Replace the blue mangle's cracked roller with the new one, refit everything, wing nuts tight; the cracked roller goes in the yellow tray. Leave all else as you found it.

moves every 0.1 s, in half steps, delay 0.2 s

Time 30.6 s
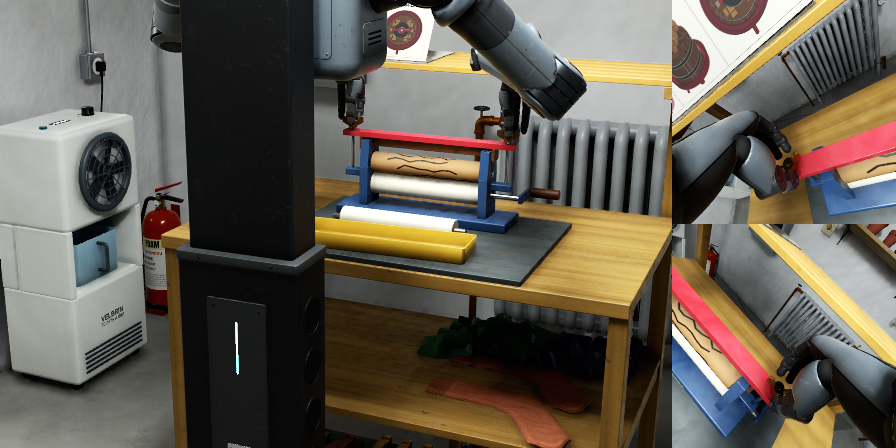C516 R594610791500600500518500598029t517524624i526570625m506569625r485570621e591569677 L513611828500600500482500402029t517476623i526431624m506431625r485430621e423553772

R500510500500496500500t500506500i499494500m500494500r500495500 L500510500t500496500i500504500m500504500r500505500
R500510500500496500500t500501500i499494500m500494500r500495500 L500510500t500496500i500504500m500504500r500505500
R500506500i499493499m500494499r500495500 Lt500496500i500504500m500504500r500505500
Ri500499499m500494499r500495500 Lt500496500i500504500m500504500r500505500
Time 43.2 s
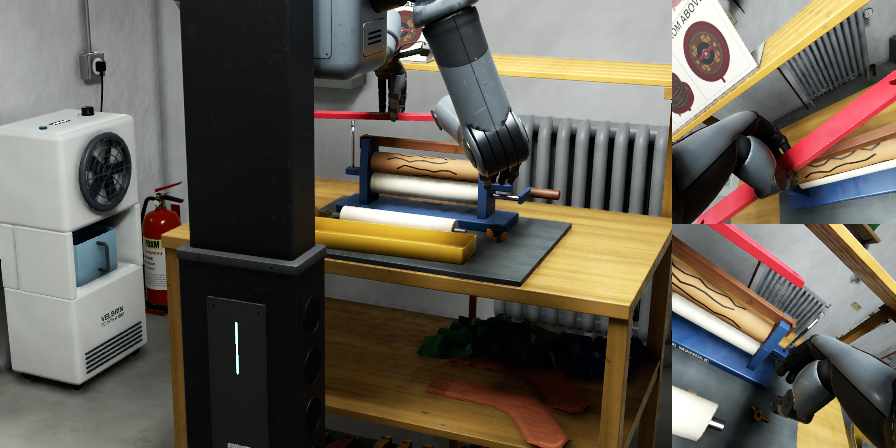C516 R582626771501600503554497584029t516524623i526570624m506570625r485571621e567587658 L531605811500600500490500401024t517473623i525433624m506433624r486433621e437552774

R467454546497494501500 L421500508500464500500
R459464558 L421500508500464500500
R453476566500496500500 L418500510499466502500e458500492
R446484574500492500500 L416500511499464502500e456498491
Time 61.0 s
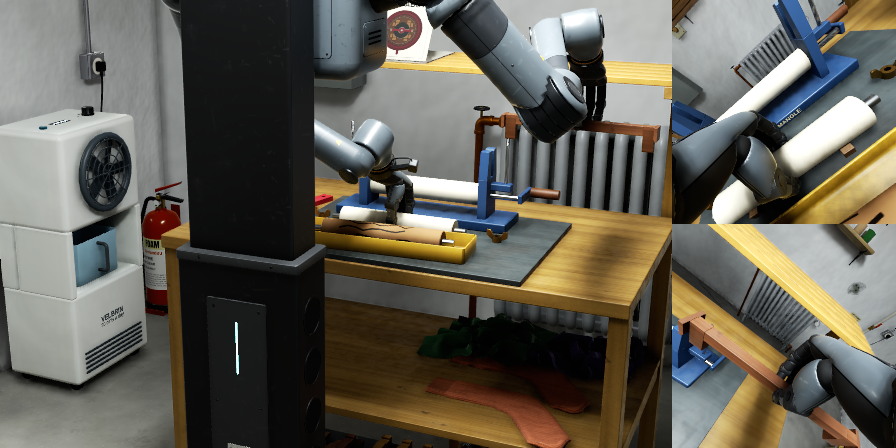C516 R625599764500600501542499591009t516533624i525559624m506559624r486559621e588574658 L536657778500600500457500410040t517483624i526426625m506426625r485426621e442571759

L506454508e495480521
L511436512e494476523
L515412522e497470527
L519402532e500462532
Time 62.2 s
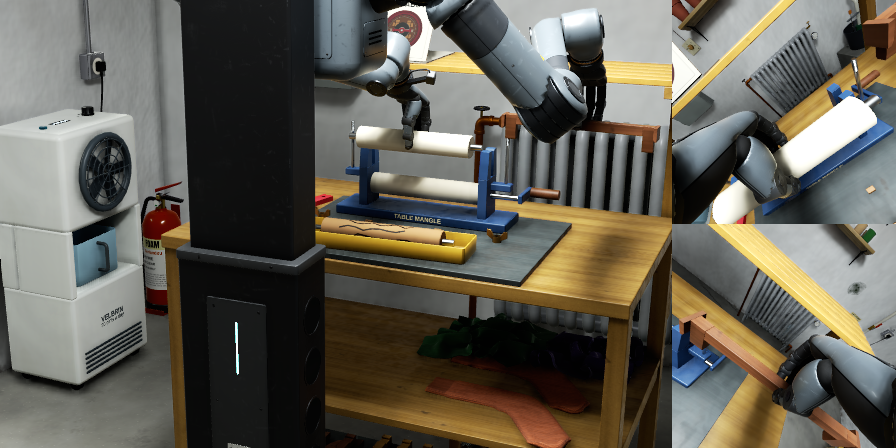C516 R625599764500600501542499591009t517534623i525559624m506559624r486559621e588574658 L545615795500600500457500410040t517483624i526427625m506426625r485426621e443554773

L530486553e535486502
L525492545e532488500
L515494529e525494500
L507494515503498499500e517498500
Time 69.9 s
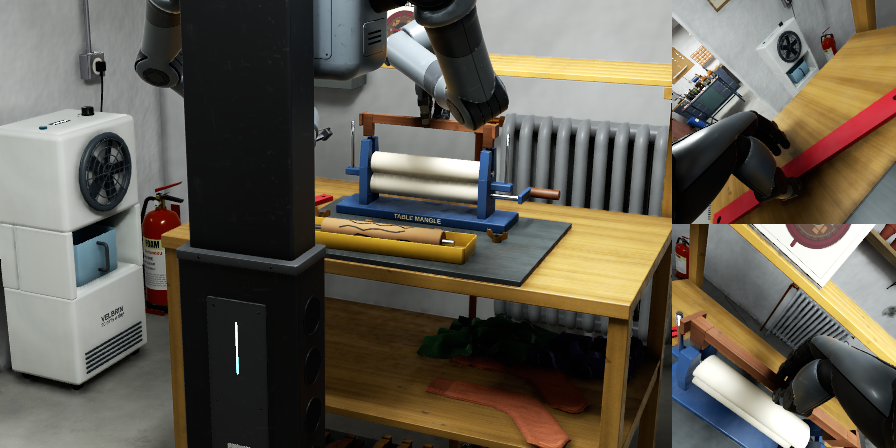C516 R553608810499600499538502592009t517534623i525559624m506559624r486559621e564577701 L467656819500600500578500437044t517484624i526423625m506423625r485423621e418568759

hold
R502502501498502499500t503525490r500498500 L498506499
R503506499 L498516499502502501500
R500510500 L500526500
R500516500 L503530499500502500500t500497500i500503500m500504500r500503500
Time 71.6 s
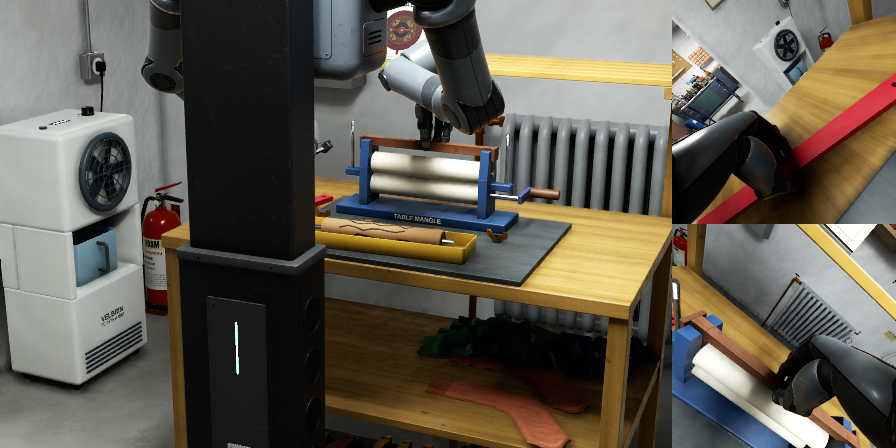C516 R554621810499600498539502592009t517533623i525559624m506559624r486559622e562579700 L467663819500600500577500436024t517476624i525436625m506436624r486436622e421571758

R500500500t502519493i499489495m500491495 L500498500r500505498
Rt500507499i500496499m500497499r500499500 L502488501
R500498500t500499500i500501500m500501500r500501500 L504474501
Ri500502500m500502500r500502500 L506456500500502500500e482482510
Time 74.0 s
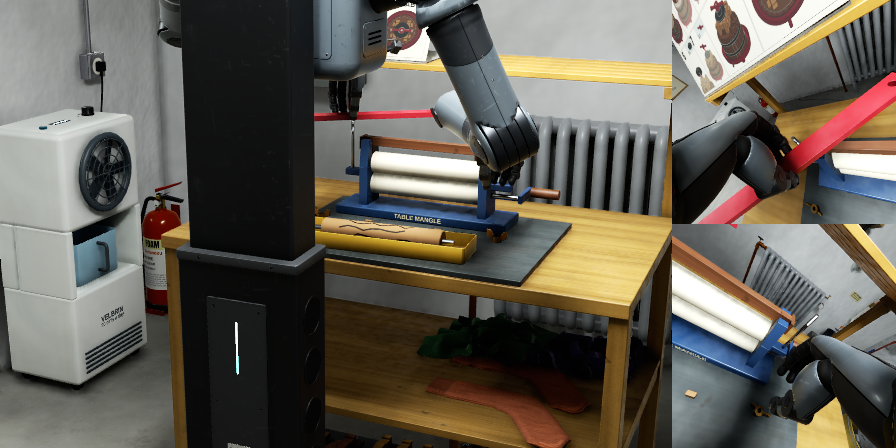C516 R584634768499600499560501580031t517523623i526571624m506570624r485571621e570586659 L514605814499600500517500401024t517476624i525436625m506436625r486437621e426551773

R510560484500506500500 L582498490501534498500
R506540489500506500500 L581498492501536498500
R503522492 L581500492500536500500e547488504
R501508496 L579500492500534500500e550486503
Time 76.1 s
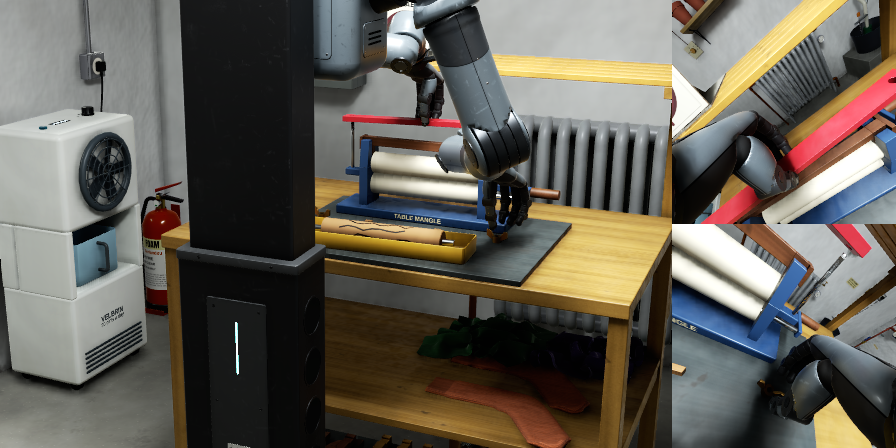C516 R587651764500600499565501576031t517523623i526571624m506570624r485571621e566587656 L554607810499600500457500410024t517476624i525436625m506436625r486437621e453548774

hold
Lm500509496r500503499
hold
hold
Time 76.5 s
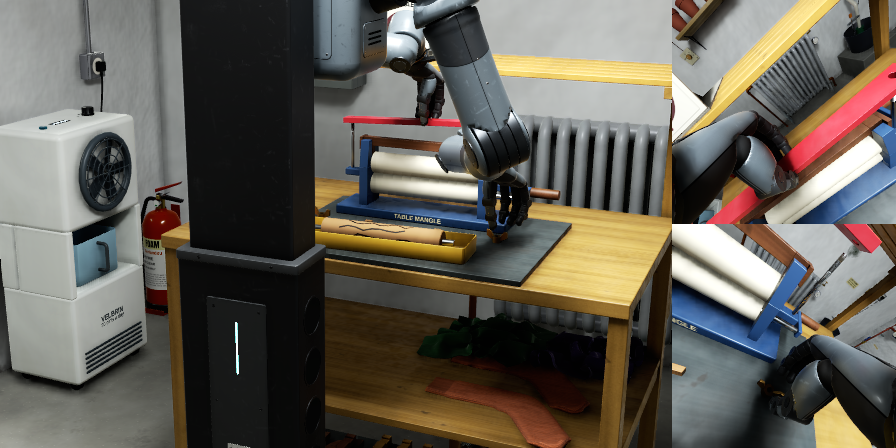C516 R587651764500600499565501576031t517523623i526571624m506570624r485571621e566587656 L554607810498600501453500412024t517476624i525435625m506435626r486438620e453548775

L501502498502500501500
L501506498504498501500
L501510498506498502500
L501512498503500503500
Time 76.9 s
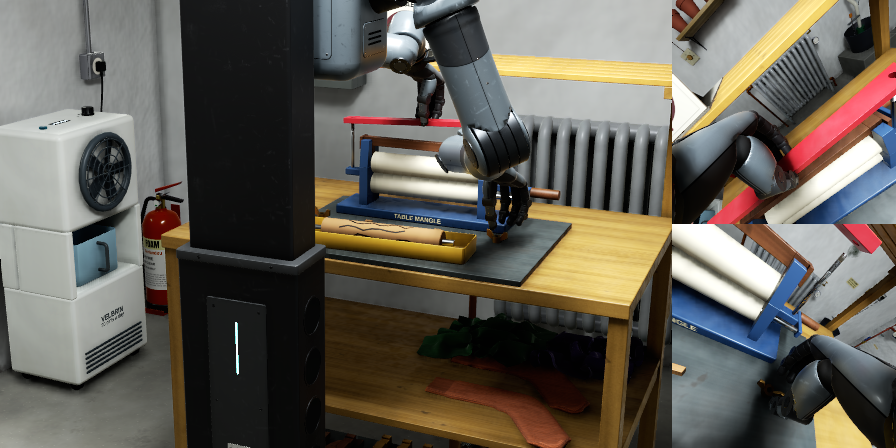C516 R587651764500600499565501576031t517523623i526571624m506570624r485571621e566587656 L554608810498600502454501411024t517476624i525435625m506435626r486438620e453548774

L500510500m500510496r500501500
L500510500501500503500
L501510498
L501510498
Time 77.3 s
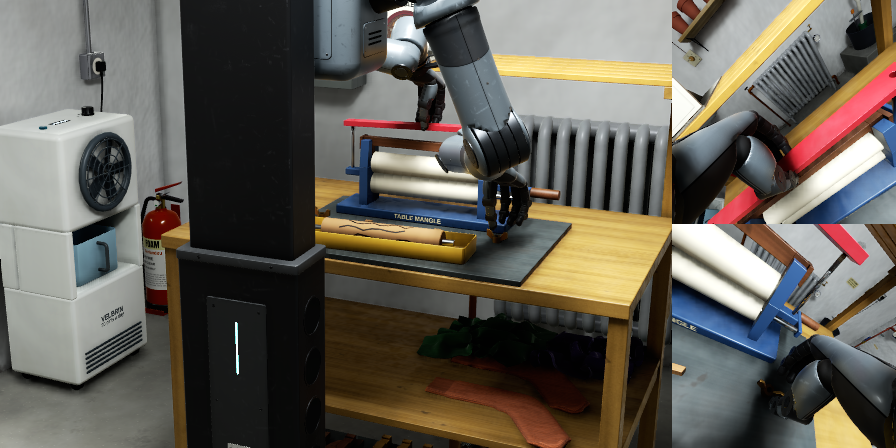C516 R587651764500600499565501576031t517523623i526571624m506570624r485571621e566587656 L554610810496600504454502411024t517476624i525435625m506435626r486438620e454549774

L500510500
L500512500
L498512499
L498510499501500503500
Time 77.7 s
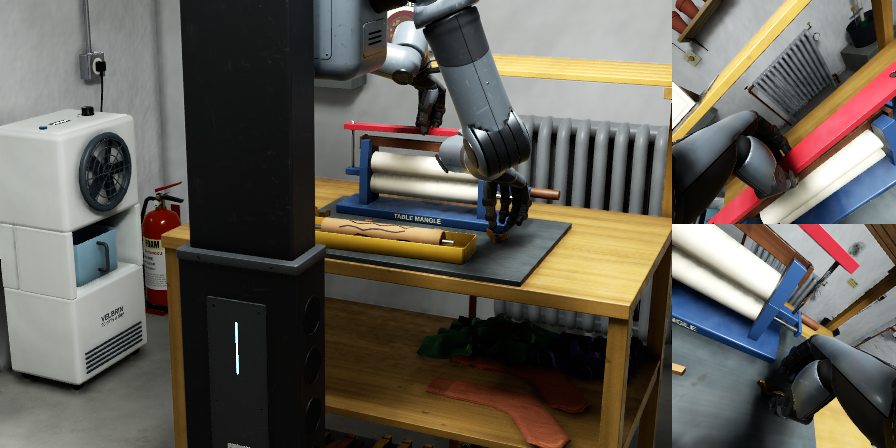C516 R587651764500600499565501576031t517523623i526571624m506570624r485571621e566587656 L554613810495600504454502411024t517476624i525435625m506435626r486438620e455550773

L500510500
L501510498
L501510498
L500508500
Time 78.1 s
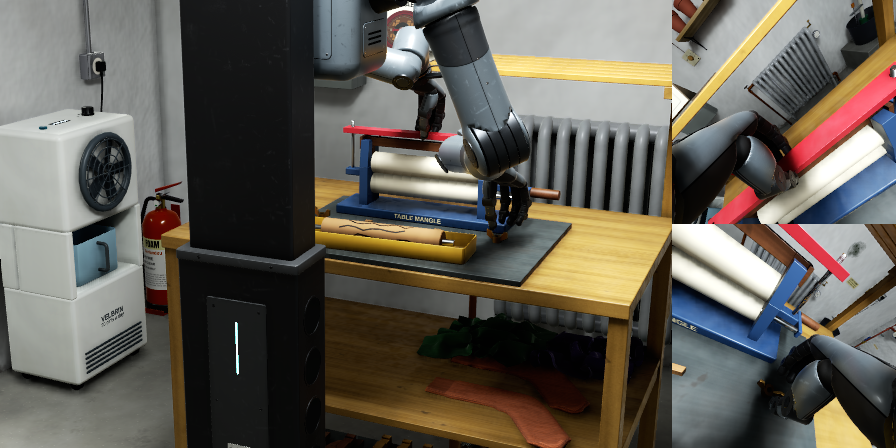C516 R587651764500600499565501576031t517523623i526571624m506570624r485571621e566587656 L554615810494600505454502411024t516476624i525435625m506435626r486438620e456551772

hold
L500502500
hold
hold
hold
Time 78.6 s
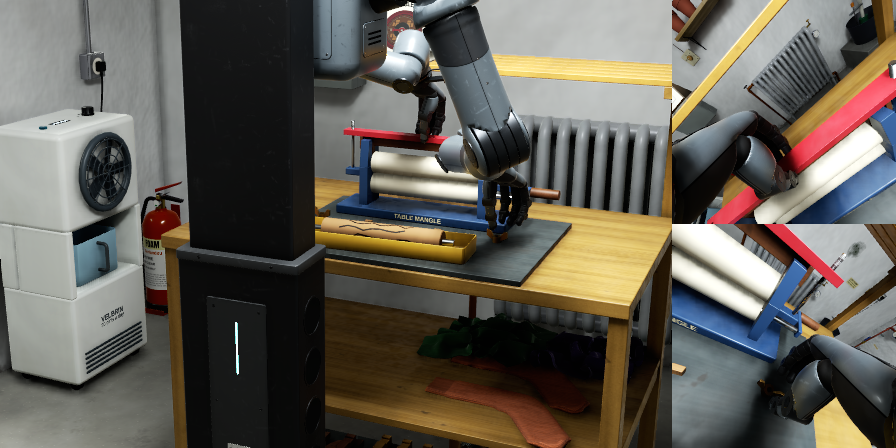C516 R587651764500600499565501576031t517523623i526571624m506570624r485571621e566587656 L554617809494600505454502411024t516476624i525435625m506435626r486438620e456551772

Lt501484497i499508498m500505498r500501500
L498500499t501500500i500501500m500501500r500501500
Lt500501500i500499500m500499500r500499500
L499496502t500499500i500500499m500500499r500499500e501492504
L497488501t500499500i500500499m500499500r500498500
L492478499t500500499i500499500m500499500r500498500
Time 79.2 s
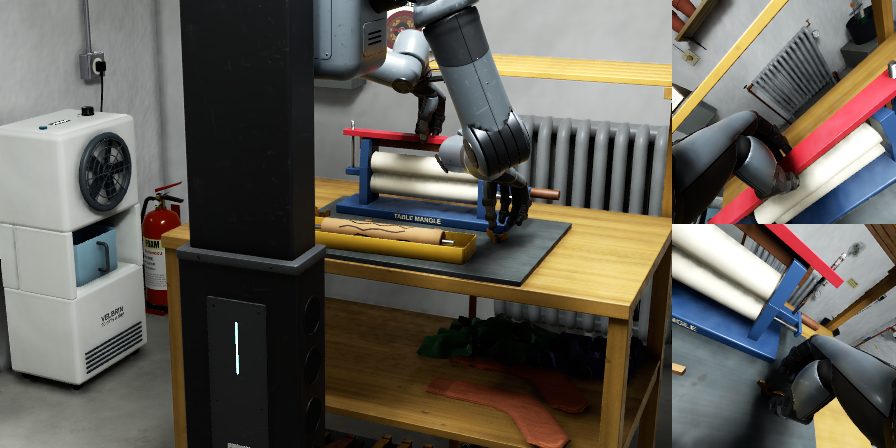C516 R587651764500600499565501576031t517523623i526571624m506570624r485571621e566587656 L554616809494600505454501411028t517478624i525434625m506434626r486438620e456551772

L482474498498502499500t500504499i500495500m500495500r500495500
L467478497t500502499m500494499r499493500
L442486497499504497500t500499500m500496499r499494501
L417494494i500499500m500499499
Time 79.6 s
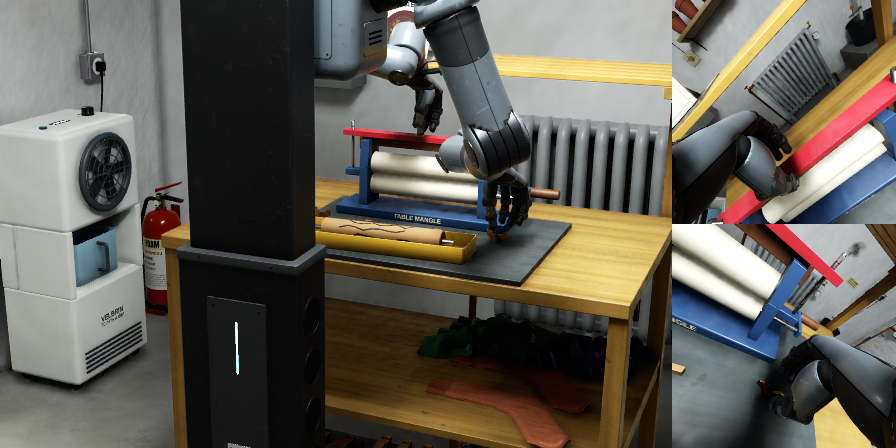C516 R587651764500600499565501576031t517523623i526571624m506570624r485571621e566587656 L550611809494600504453501412034t517480623i526430625m506430625r486433620e451549774

L405498494498504499500e400490507
L401502493498506499500m500501500e399484503
L405508494498506499500e405486494
L411518494496504499500e412492486
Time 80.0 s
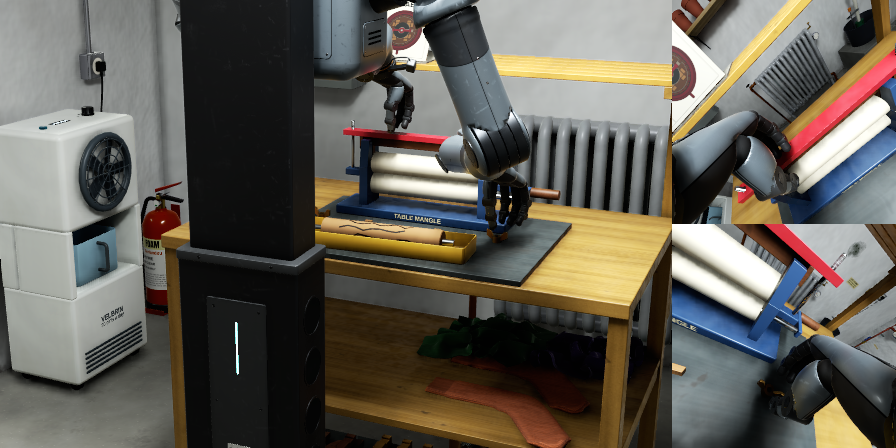C516 R587651764500600499565501576031t517523623i526571624m506570624r485571621e566587656 L533611808496600504451502413032t517478623i526429624m506429624r485430621e436548776

R501500498 L417530494496504499500t500499500e422494481
L419540495498504499500e429496477
L429548496498504499500
L440558496498504499500
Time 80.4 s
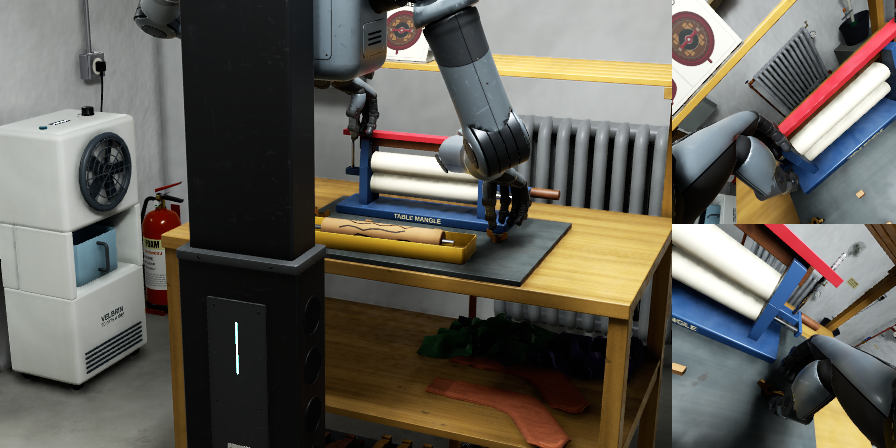C516 R587651763500600499565501576031t517523623i526571624m506570624r485571621e566587656 L512617807498600503447501415031t517477623i526429625m506429625r485430621e412546772

L456572497498504499500
L465586498498504499500
L471594498499504497500e497534480
L471592498499504497500
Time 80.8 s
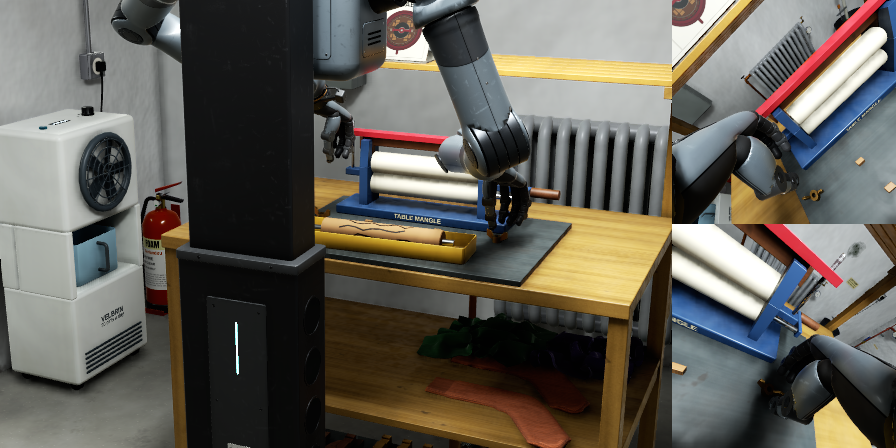C516 R587651763500600499565501576031t517523623i526571624m506570624r485571621e566587656 L502629806498600501445500416031t517477623i526429625m506429625r485430621e406549768

L475578500498504499500
L479560499
L488538498501502498500
R500500500 L494520500
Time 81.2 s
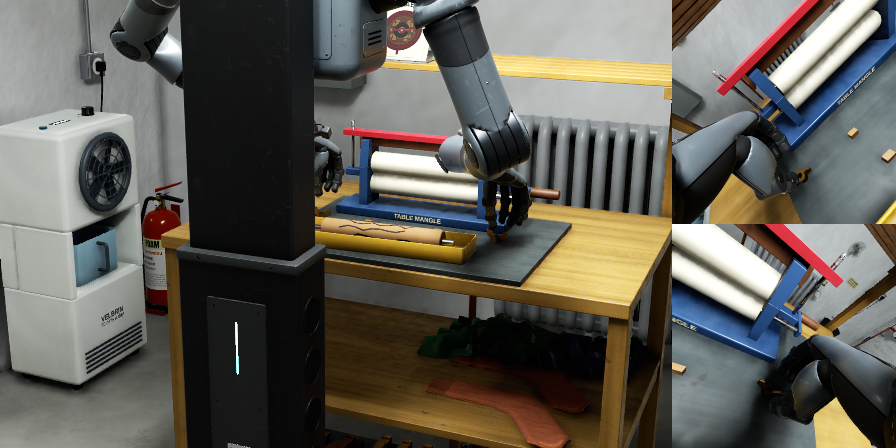C516 R587651763500600499565501576031t517523623i526571624m506570624r485571621e566587656 L496649806499600500443500418031t517477623i526429625m506429625r485430621e406557763

L497508501
hold
L500502500
hold
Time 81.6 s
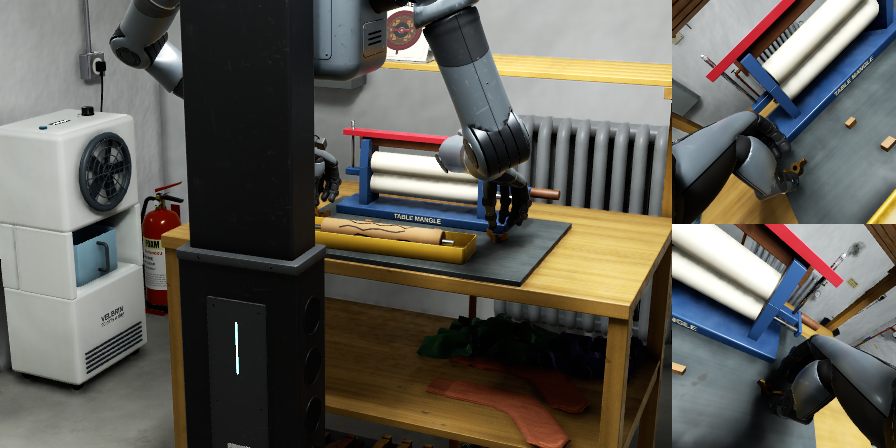C516 R587651763500600499565501576031t517523623i526571624m506570624r485571621e566587656 L495652806500600500442500418031t517477623i526429625m506429625r485430621e406559761

hold
hold
R498508506502494501500 L499506502498510499500
R495516509503490499500 L499514504498516499500
R496524505 L498524506500512500500
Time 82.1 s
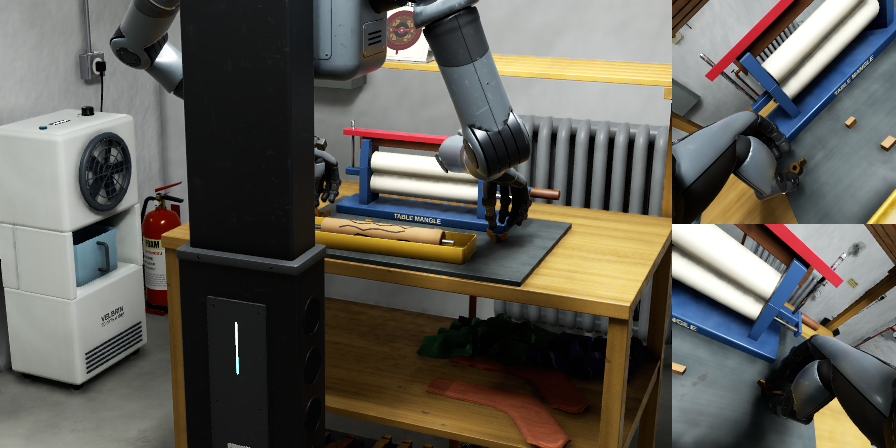C516 R587651763500600499565501576031t517523623i526571624m506570624r485571621e566587656 L495652806500600500442500418031t517477623i526429625m506429625r485430621e406559761

R499530502500498500500 L499528502
R500528500 L498524499
R498520499t500502500i500498500m500498500r500498500 L501518498t500498500i500502500m500503500r500503500
R498514499t500505500i500496500m500496500r500496500 L501512498500500500500t500496500i500504500m500505500r500505500
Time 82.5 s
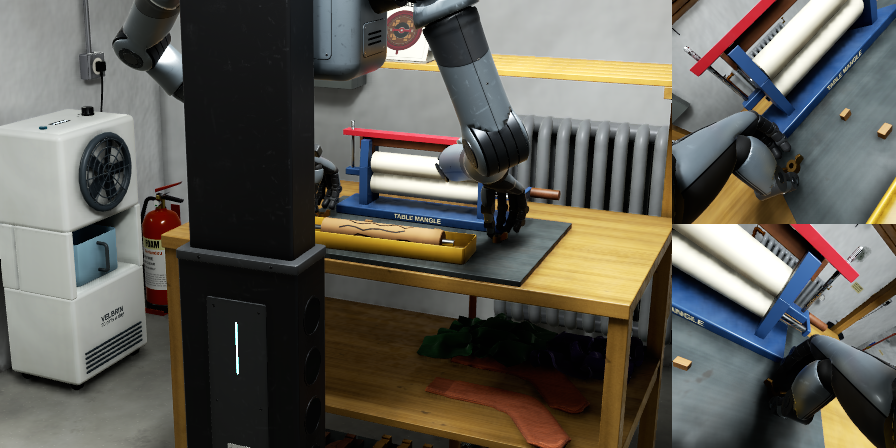C516 R587656765500600500562500579031t517523623i526571624m506570624r485571621e566588657 L495657807500600500436500423031t517477623i526429625m506429625r485430621e408560761

R500508500r500496500 L500508500i500504500m500505500r500505500
R500504500t500504500i500496500m500496500r500496500 Lt500496500i500504500m500505500r500505500
Rt500504500i500496500m500496500r500496500 Lt500497500i500504500m500505500r500505500
Ri500496500m500496500r500496500 Lt500497500i500504500m500505500r500505500
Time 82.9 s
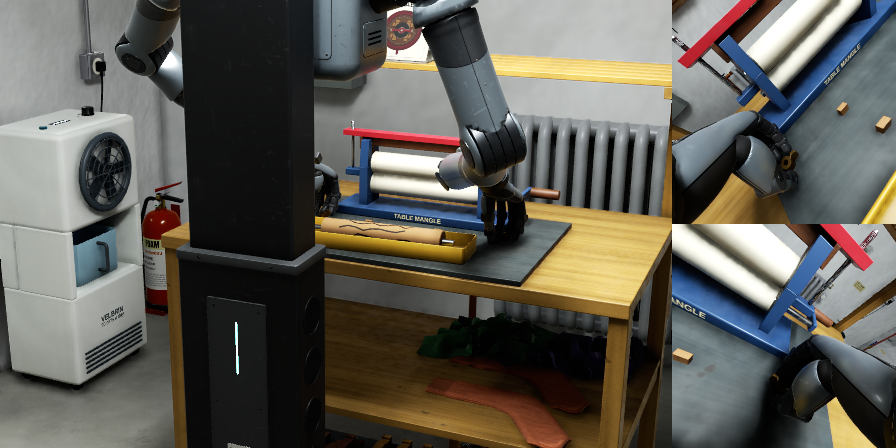C516 R587659765500600500562500579024t517526623i525567624m506566624r486567621e565588658 L495660806500600500436500423023t517473623i525433625m506434625r486435621e409563760

Rt500504500i500496500m500496500r500496500 Lt500497500i500505500m500505500r500505500
Rt500504500i500496500m500496500r500496500 Lt500496500i500505500m500505500r500505500
Rt500505500i500496500m500496500r500496500 Lt500496500i500505500m500506500r500505500
Rt500505500i500496500m500496500r500496500 Lt500501500i500505500m500500499r500505500
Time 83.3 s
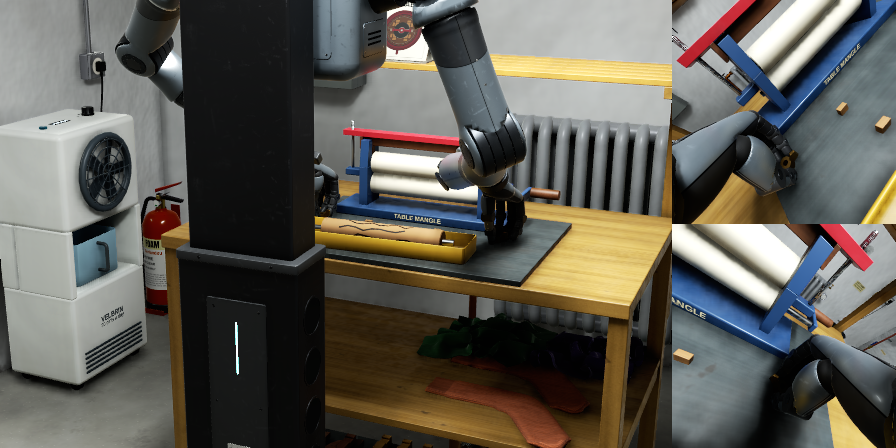C516 R587659765500600500562500579017t517529624i525563624m506562624r486563621e565588658 L495660806500600500436500423015t517470623i525437625m506440625r486440621e409563760

Rt500501500i500501500m500498500r500496500 Lt500493498i500503499m500502498
Rt501508497i500497498m500499499r500496500 Lt501485495i500506497m500504497
Rt502516495i499493497m500497498
Rt502521493i499489497m500495498r500498500
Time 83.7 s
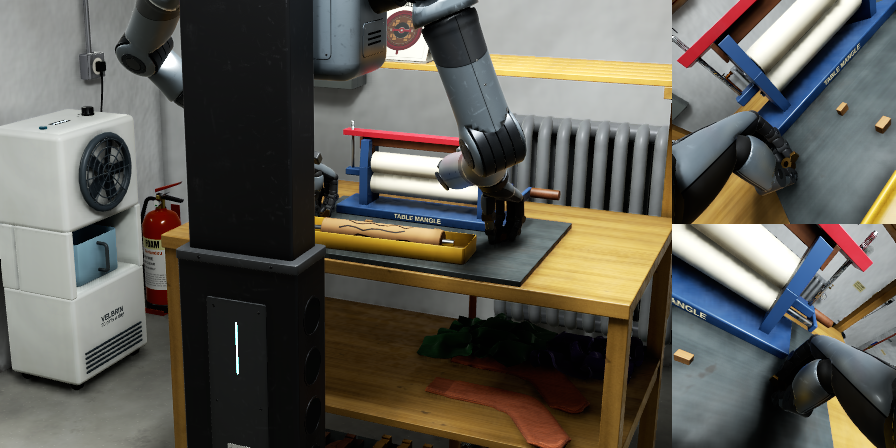C516 R586659765500600500562500579013t516530624i525561625m506559625r486557621e565588658 L495660806500600500436500423012t517470623i525441625m506442624r487446621e409563760

Rt502519494m500494498 L500502500t501488497r500503499
Li499507498m500505498
Rt502515495i499491496r500498499
Rt501512496i499493497m500495497
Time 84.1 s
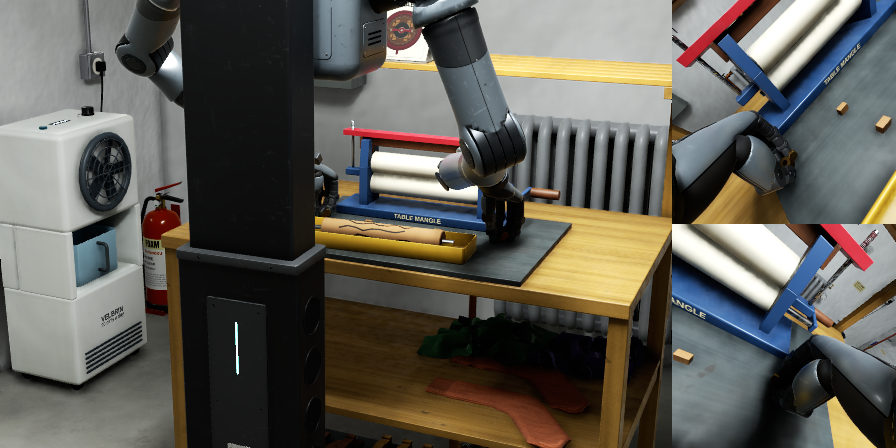C516 R587659765500600500562500579010t516533623i525560625m506560625r487556621e565588658 L495660806500600500436500423010t517468623i525441624m506441624r487446621e409563760

Rm500495498
R503496499t502513496i499492498 L502494501
R502484501t502514496m500495498 L502482501
R502464505500498500500i499491497 L505466504500498500500e495474515
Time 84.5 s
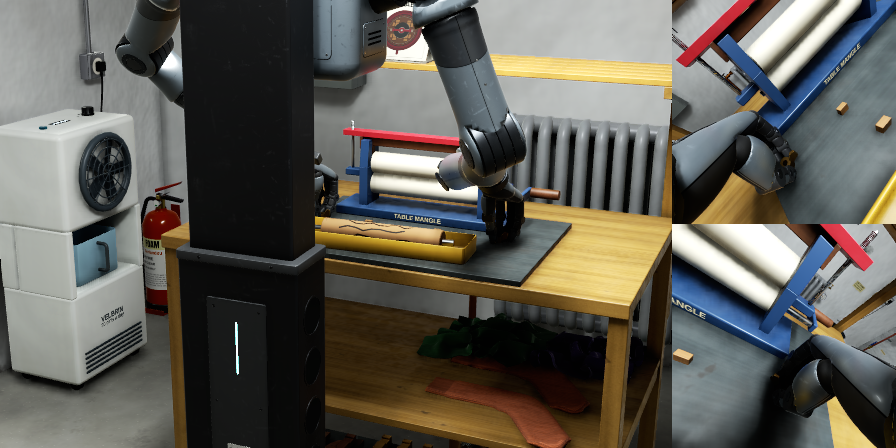C516 R587659765500600500562500579010t516533623i525560624m506559624r487555620e565588658 L495660806500600500436500423010t517468623i525441624m506442624r487447621e409563760

R502448507 L506448508
R504430514502496501500 L508430513500496500500
R507414522t501512496i499493498e530488504 L514414515500494500500
R508402526500496500500 L517404519500494500500
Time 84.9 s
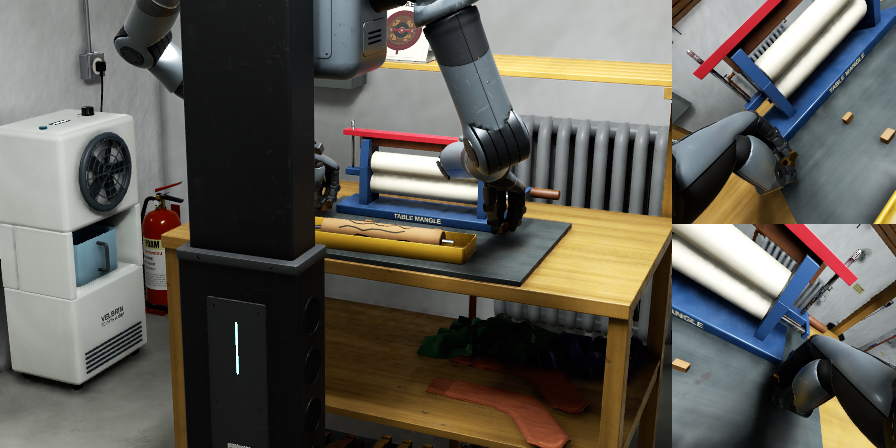C516 R587651766500600500561500579010t517533623i525559624m506559624r487555620e568587657 L496651808500600500437500423010t517468623i525441624m506442624r487447621e407556764

R508400526498494499500t501514496 L518402521499494502500t501486496r500501499
R508404526500494500500t501512496 L518404521499494502500t501487496m500505499e500446525
R511406529500496500500 L520406522500494500500t501486496e502446524
R510414531500496500500t501513496i499492497 L520414526500494500500t501488496
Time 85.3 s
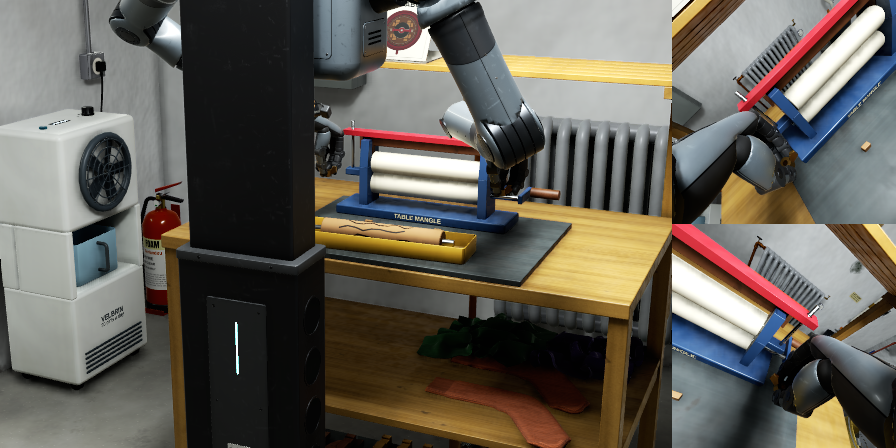C516 R589630771500600501558499582010t517533623i525560625m506559624r487555620e574584661 L500631812500600500441500420010t517468623i525441624m506442624r487447621e405544769

R512416538500496500500 L525420532500496500500
R512430544500496500500 L532432537500496500500
R514444550 L534442542500496500500
R515462548500498500500 L534458542500496500500
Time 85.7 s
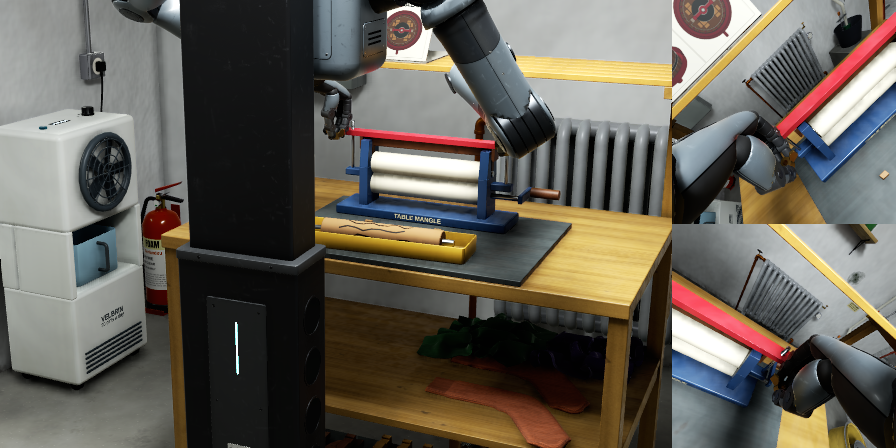C516 R591611779500600501555499583010t516533623i525560624m506559624r487555620e579580670 L505613818500600500444500417010t517468623i525441624m506442625r487447621e408536773

R514476545500496500500 L529474538500496500500
R511486536 L522484527
R507494524 L513492517500498500500e520492509
R502500511 L507498509
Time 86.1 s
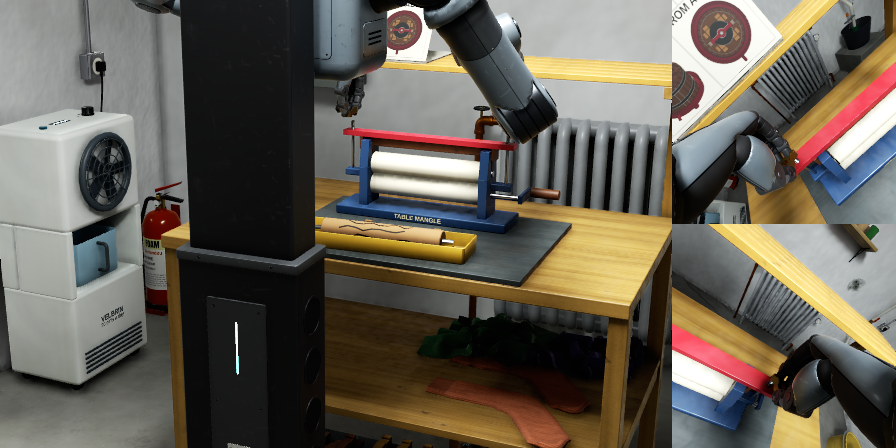C516 R594604789500600501553499585010t516533623i525560624m506559624r487555620e581577680 L511605827500600500446499416010t517468623i525441624m506442625r487447621e415535777

R499508504 L501508503
R498514499 L500512500
R499512497 L500512500
R500508500 L500508500
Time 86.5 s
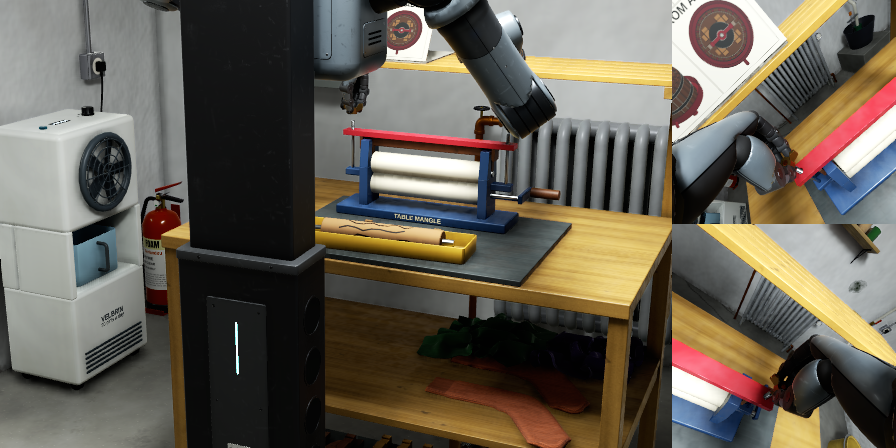C516 R595605791500600501553499585010t516533623i525560624m506559624r487555620e580577681 L513605828499600500447499415010t517468623i525441624m506442625r487447621e417534777

hold
hold
hold
hold
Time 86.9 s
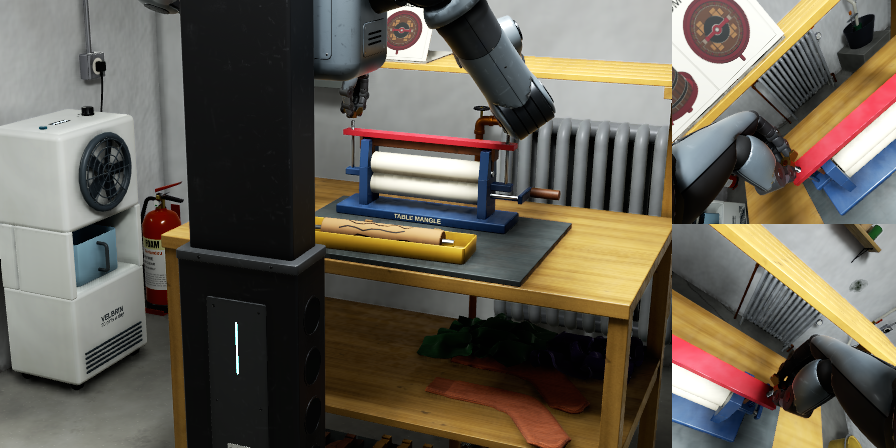C516 R595606791500600501553499585010t516533623i525560624m506559624r487555620e580577681 L513607829500600500447500415010t517468623i525441624m506442625r487447621e417535777

hold
hold
L498498499
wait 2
L501500498
hold
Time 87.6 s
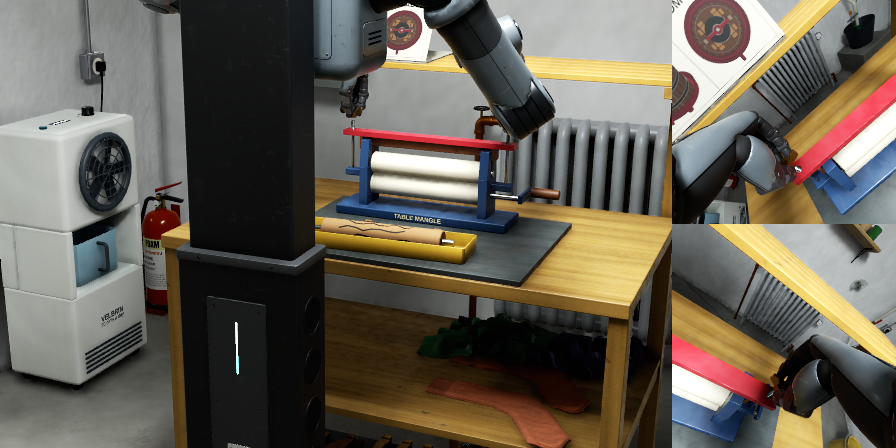C516 R595606791500600501553499585010t516533623i525560624m506559624r487555620e580577681 L513607828500600500447500415010t517468623i525441624m506442625r487447621e416535777

R499500497502500501500 L501500498503500499500
R496504494504500499500 L501504498505500498500
R496506494504500499500 L501506498506500496500
R497508497 L501508498
R498510499502500501500 L498510499
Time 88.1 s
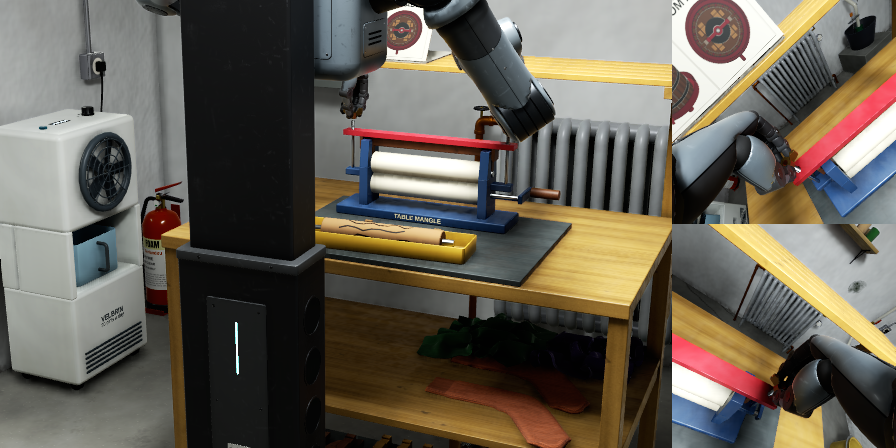C516 R594607791500600503553498585010t516533623i525560624m506559624r487555620e580578680 L513608828501600502447502415010t517468623i525441624m506442625r487447621e416536777

R500512500 L500512500
R500512500 L500512500
R500510500 L500512500
R500508500e505496498 L498510499
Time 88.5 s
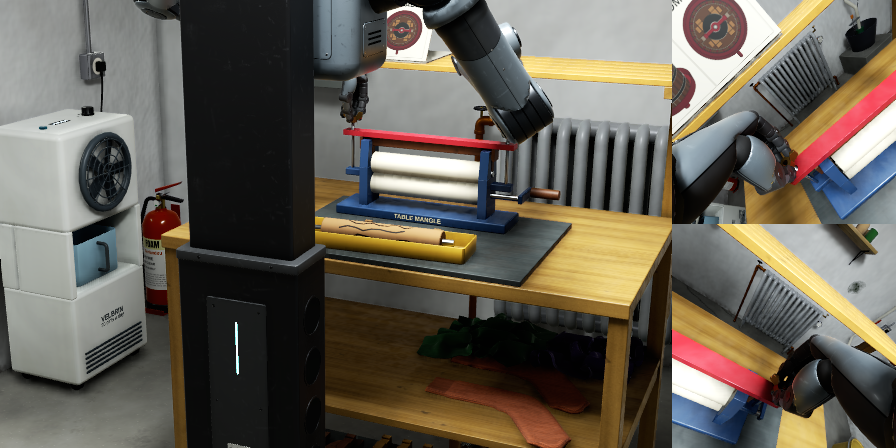C516 R594609791500600504553497585010t516533623i525560624m506559624r487555620e579579679 L513610828502600503447503415010t517468623i525441624m506442625r487447621e416538776

R498508499 L498510499
R501510498 L500510500
R498510499 L500508500
L500504500t501487496m500506497r500500501
